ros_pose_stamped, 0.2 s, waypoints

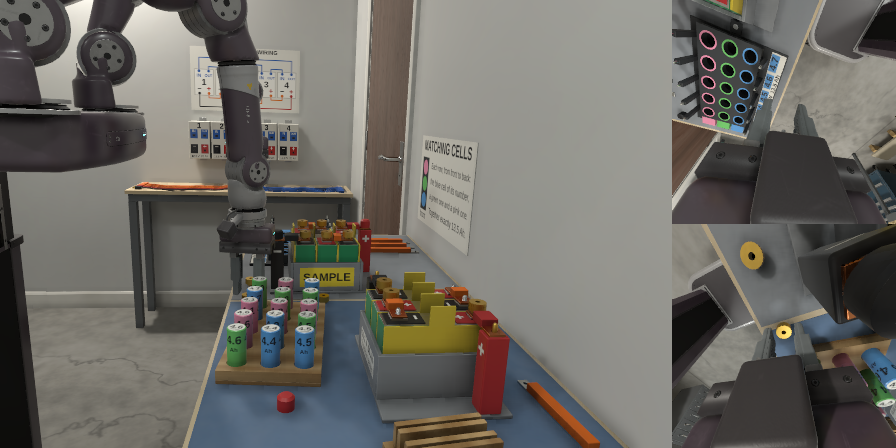R 343 -4 29, 0 0 -100, 98 -20 0, 30. L 336 271 178, 0 0 -100, -99 -12 0, 34. Base. Camera 364 -890 349, 16 96 -21, 99 -15 3
right_pose: {position: {x: 0.3427, y: -0.0043, z: 0.0292}, orientation: {x: 0.774, y: 0.633, z: -0.003, w: 0.000}}
right_gripper: {position: 0.0296}
left_pose: {position: {x: 0.3364, y: 0.2706, z: 0.1785}, orientation: {x: -0.748, y: 0.663, z: -0.002, w: 0.001}}
left_gripper: {position: 0.0339}
base: {forward: 0.0000, left: 0.0000, turn_left: 0.000}

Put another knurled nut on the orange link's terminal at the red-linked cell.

right_pose: {position: {x: 0.3426, y: -0.0037, z: 0.0224}, orientation: {x: 0.775, y: 0.632, z: -0.002, w: 0.001}}
left_pose: {position: {x: 0.3364, y: 0.2706, z: 0.1784}, orientation: {x: -0.748, y: 0.663, z: -0.001, w: 0.001}}
base: {forward: 0.0001, left: -0.0003, turn_left: 0.000}
